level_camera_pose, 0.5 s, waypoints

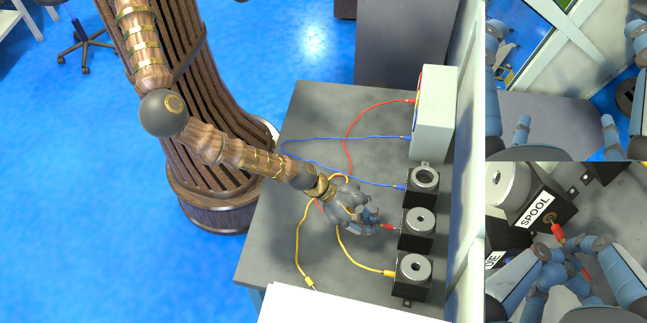R 197 1221 641, 70 68 -20, -66 73 19, 0, tips 0 18 152, 9 3 175, 0 -24 109, -10 2 175. L 360 882 1551, 77 56 -30, -37 1 -93, 195, tips 0 110 179, 110 0 179, 0 -110 179, -110 0 179. Camera 1282, -12 80 59, 99 15 0
R549805410570568480434573519000t500500500i500500500m500500500r500500500 L590721638577556470463501407195t500500500i500500500m500500500r500500500

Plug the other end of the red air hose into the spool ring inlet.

R550805410572567479436575519000t500506492i484500489m500498504r514500491
